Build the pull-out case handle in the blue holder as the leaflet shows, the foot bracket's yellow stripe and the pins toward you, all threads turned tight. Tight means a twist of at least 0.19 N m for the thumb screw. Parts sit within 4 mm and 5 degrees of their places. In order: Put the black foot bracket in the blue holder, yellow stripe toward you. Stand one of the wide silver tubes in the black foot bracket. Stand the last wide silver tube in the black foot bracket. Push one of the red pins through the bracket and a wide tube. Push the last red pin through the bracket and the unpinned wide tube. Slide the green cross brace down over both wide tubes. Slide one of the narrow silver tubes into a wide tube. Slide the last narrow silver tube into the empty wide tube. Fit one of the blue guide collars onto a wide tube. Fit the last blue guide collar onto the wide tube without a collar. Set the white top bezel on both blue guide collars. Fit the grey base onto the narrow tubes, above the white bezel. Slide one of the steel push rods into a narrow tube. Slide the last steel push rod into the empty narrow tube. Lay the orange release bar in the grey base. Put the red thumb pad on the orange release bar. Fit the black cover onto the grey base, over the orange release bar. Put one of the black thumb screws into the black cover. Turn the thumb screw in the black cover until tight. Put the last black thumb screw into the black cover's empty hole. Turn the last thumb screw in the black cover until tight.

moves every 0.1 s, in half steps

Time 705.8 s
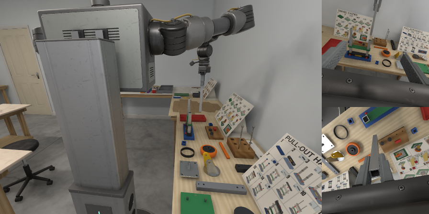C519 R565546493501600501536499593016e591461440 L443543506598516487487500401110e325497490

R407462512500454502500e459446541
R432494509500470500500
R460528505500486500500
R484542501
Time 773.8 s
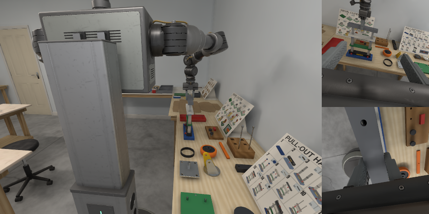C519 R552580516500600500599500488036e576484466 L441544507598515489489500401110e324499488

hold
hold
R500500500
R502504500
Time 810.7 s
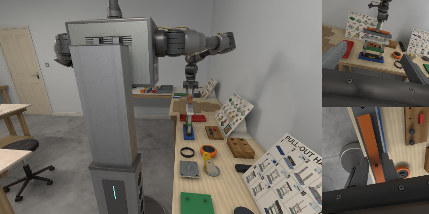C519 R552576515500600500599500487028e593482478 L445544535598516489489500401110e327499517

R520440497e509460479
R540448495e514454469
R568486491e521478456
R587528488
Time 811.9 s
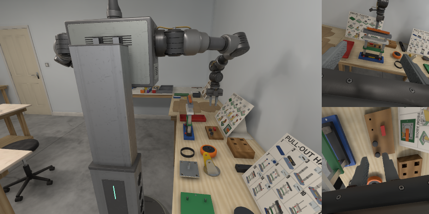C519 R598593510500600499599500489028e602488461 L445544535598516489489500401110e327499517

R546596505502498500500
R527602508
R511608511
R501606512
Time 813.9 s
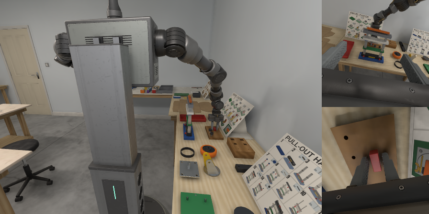C519 R605644513500600500600500491028e583526477 L445544535598516489489500401110e327499517

hold
R500500498500500500472
hold
hold
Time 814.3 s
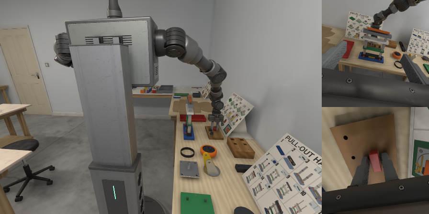C519 R605644513500600500600500491019e583526477 L445544535598516489489500401110e327499517

hold
hold
hold
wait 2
R500474500
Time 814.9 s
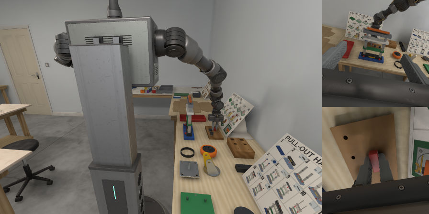C519 R605644513500600500600500491015e583526477 L445544535598516489489500401110e327499517

R500446500
R496416500
R488400499
R472396500e542410475
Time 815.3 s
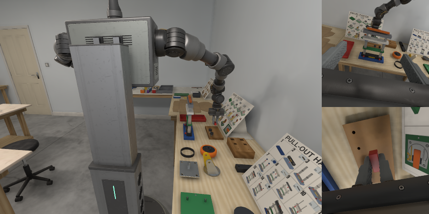C519 R604628513500600501600500491015e592512472 L445544535598515489489500401110e327499517

R456398501e534420476
R440404500498502500500
R432408501
R428410503
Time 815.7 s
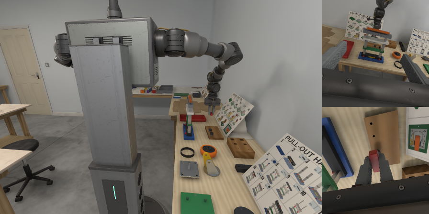C519 R593607513501600501600499490015e599497466 L445544535598515489489500401110e327499517

R428412503
R426412501498502502500
R426414501
R428414501498502500500
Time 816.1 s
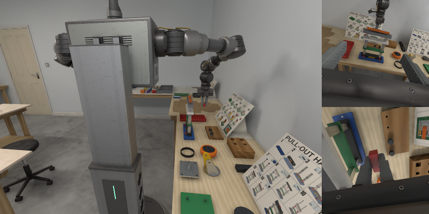C519 R578589513500600501599500489015e600489465 L445544535598515489489500401110e327499517

R428414501e491458519
R426412503e490452525
R424414503498502500500e484446531
R420418501e475436540
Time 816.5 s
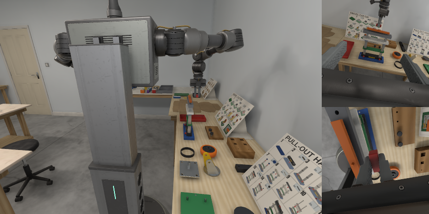C519 R563570513500600501599500488015e598479469 L445544535598515489489500401110e327498517

R424432499e469438542
R448482501
R474536502
R494554500
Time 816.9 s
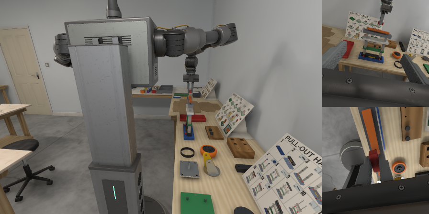C519 R551566513501600500599499488015e593473477 L444544535598515489489500401110e327499517

R502540500
R502520500
hold
hold
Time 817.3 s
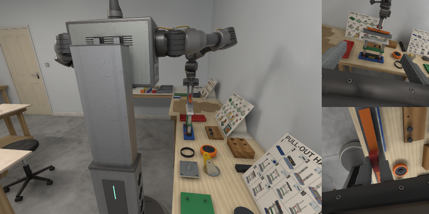C519 R552571513500600500599500488015e593477478 L445544535598516489489500401110e327499517

hold
hold
R504502500
R504504500502502502500
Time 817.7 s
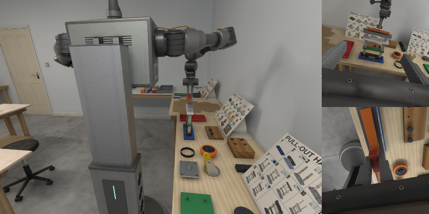C519 R552571513500600500599500488015e593477478 L445544535598516489489500401110e327499517

R500506500
R498508500500500500500
R500510500
R500512500
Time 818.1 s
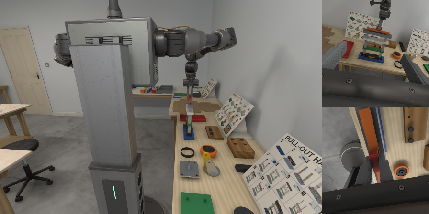C519 R552573514500600501599500488015e593478477 L445544535598515489489500401110e327499517

R500512500
hold
hold
hold
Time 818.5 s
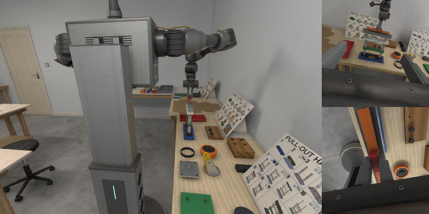C519 R552575514500600500599500488015e593479478 L445544535598516489489500401110e327499517

R500500500500500500511
R500500500
hold
hold
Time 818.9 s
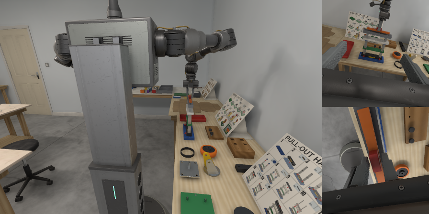C519 R552575514500600500599500488026e593479478 L445544535598516489489500401110e327499517

R500492498
R500470500
R504446498
R515430489e514458469
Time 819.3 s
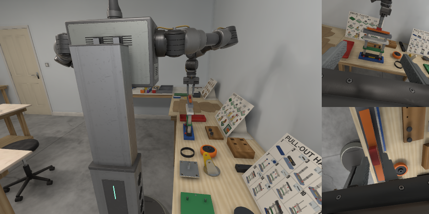C519 R552567513500600501599500488026e594476476 L445544535598515489489500401110e327499517

R535440480500506498522
R562482468502522496500
R581526458504536496500
R593546454504542494500
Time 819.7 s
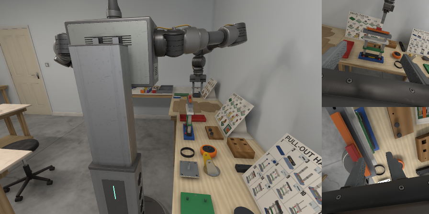C519 R566565506503600502595498470048e600474464 L445544535598515489489500401110e327499517

R591550454506542494500
R589550454506542494500
R585550448506544494500
R576550443506544494500
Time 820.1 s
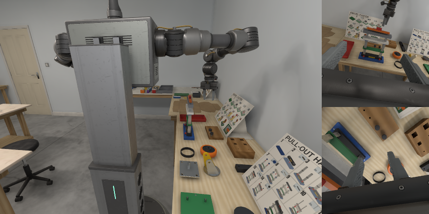C519 R585576496508600504581496441048e606482447 L445544535598516489489500401110e327499517

R572552435503542492500
R567554429503542492500
R561554426506542494500
R555554420506542494500
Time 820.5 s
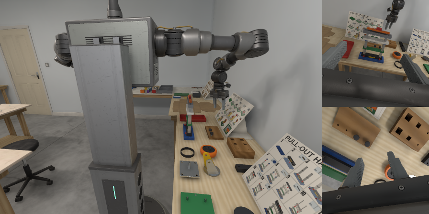C519 R599588481514599504559495419048e608488431 L445544535598516489489500401110e327499517

R549552417506542494500
R544550415506544494500
R540552411506544494500
R536552411506542494500
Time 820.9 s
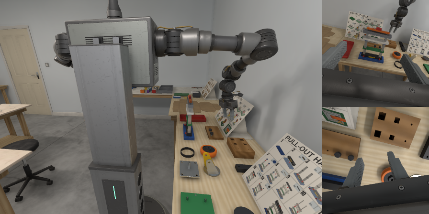C519 R608599463519598502530496405048e608490417 L445544535598516489489500401110e327499517

R532552408506542494500e498492464
R530550406505542492500e498488476
R524548408504540494500e499490486
R519540423504534496500e500498494
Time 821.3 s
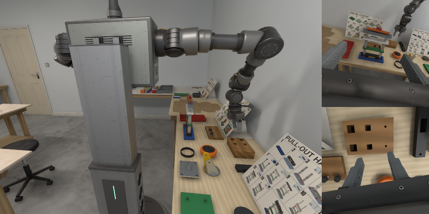C519 R614609443524597499500498400048e607489411 L445544535598516489489500401110e327499517

R514532439504528496500e502496500
R509522457502518496500e500502504
R506512474502512498500e500502504
R501506488e500500502
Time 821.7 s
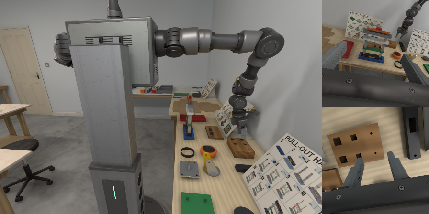C519 R616614435526597497487500401048e607488412 L445544535598516489489500401110e327499517

Re502498502
hold
hold
B498500500
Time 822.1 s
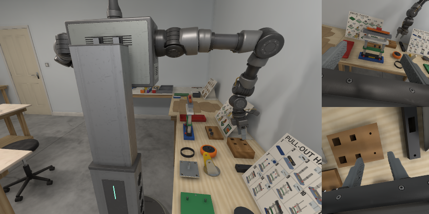C519 R616614435526597497487501401048e607488412 L445544535598516489489500401110e327499517

B488500500
B473500500
R499498492 B458500501
B450500501
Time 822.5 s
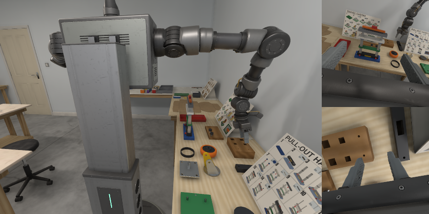C519 R614614423526597497488500401048e606488402 L443545523598516489489500401110e326499506

B449500500
B455500500
B466500500
B484500501
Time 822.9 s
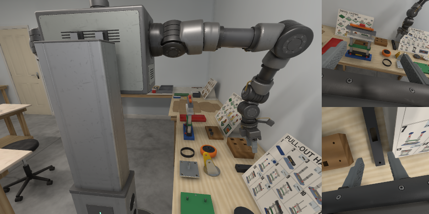C519 R612614404526597498488501401048e604488383 L441543503598516489489501401110e324499487

hold
hold
hold
hold
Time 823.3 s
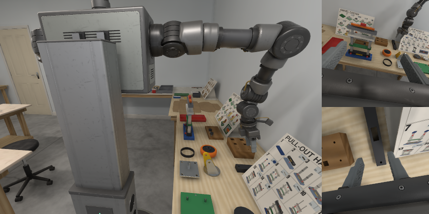C519 R612614406526597497488500401048e603488382 L441544506598515489489500401110e324499486

hold
R500518496
R500542500
R500566502
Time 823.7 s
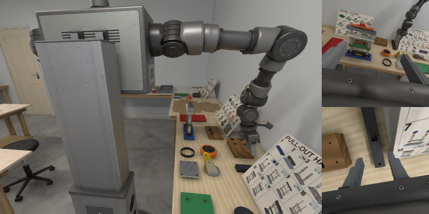C519 R612619405526597497488501401048e604491386 L441544505598516489489500401110e324499486

R500578500
R498576496e495560550
R498560494e492554533
R498542496
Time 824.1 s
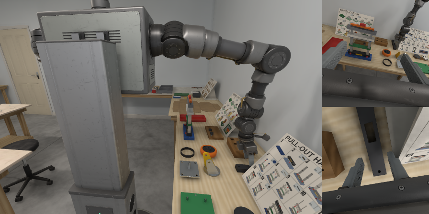C519 R612634405526597497488500401048e603503397 L441544505598516489489500401110e324499486

R500528500
R500514502
R500504500
hold
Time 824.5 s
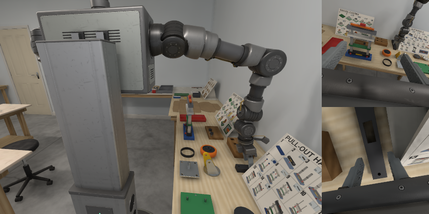C519 R612637405526597497488500401048e602507399 L441544505598516489489500401110e324499486

hold
R498518502
R498536504
R498540504
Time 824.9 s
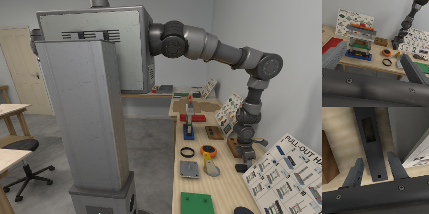C519 R612642405526597497488501401048e601510401 L441544505598516489489500401110e324499486

R500532502
R500524500
R500518498
hold
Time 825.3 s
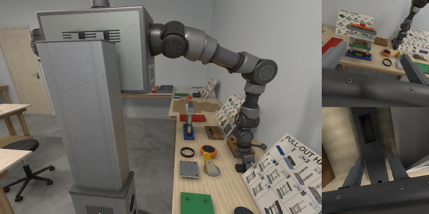C519 R612647405526597497488501401048e599516404 L441544505598516489489500401110e324499486

hold
hold
R500500500498500500460
R500500500498500500460
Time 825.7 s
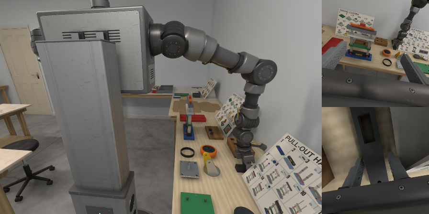C519 R612647405526597497488500401048e599516404 L441544505598516489489500401110e324499486

R498500500500500500460
R500500500500500500460
R500500500500500500490
R500500500500500500490
R500500500500500500490
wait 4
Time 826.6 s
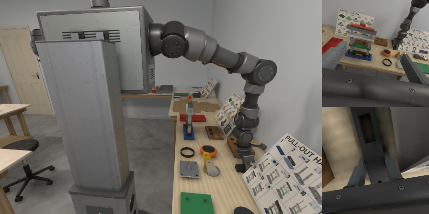C519 R612647405526597497488500401036e599516404 L441544505598516489489500401110e324499486

R500474500
R500446500
R500416502500494500500
R495398508500486500500
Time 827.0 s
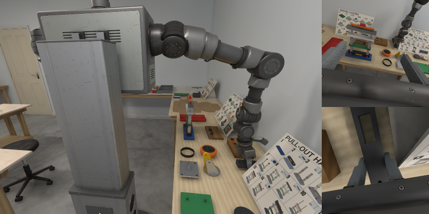C519 R612637405526597497490500401036e602507399 L441544505598516489489500401110e324499486

R486398527502476500500
R479408549500468500500
R471426574500464500500
R462444591500464500500
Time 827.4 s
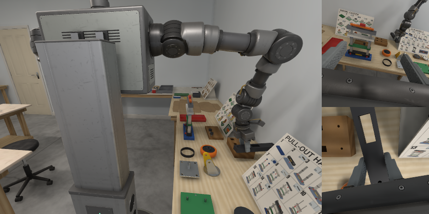C519 R608618415526597503511500401036e604492389 L441544505598515489489500401110e324499486

R457456601500464500500
R459460601500464498500
R457460601500462498500
R456460597500462500500
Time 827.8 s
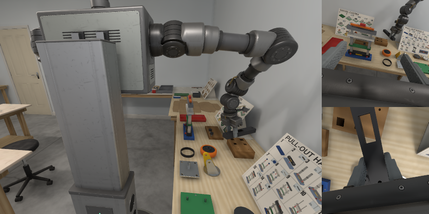C519 R599609436524596510537500407036e604493394 L441544505598516489489500401110e324499486

R454458597500464500500
R454456595500464500500
R452454593500464500500e496506558
R450450590500464500500
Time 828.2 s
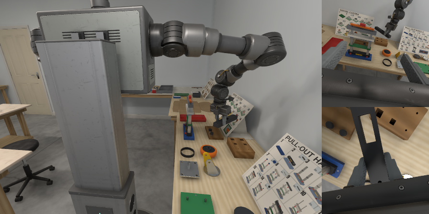C519 R589600456520597515560500420036e604495403 L441544505598516489489500401110e324499486

R448444590500464500500
R445444582500464498500
R443440578500464498500
R441436574500464500500
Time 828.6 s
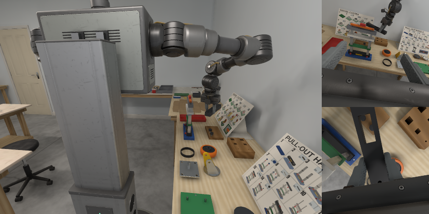C519 R577588473516597520580499439036e602495417 L441544505598516489489500401110e324499486

R439432570500464500500
R438430562500464500500
R436426560500462500500e484466561
R434424559502462500500e478442566
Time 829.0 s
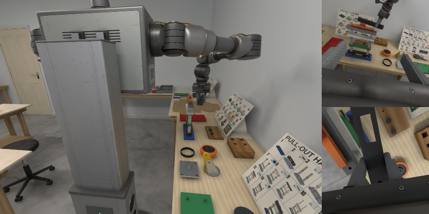C519 R564573487510597524593500463036e598491430 L441544505598516489489500401110e324499486

R434426559502464500500e472428564
R438434556500466500500e468426562
R455474541500478500500e473456548
R474516524500490500500e482488531
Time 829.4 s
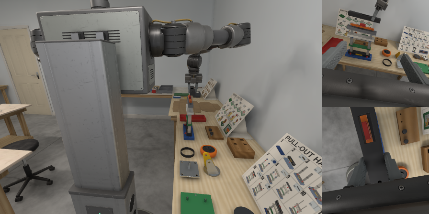C519 R552561499504597525599499486036e592477443 L441544505598515489489500401110e324499486

R491536509
R500530502
R502516498
R500506498
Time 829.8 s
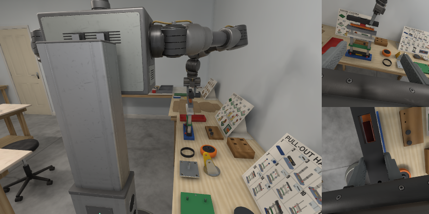C519 R551567500504597525599500487036e591480445 L441544505598516489489500401110e323499486

hold
hold
hold
R498502498502498500500
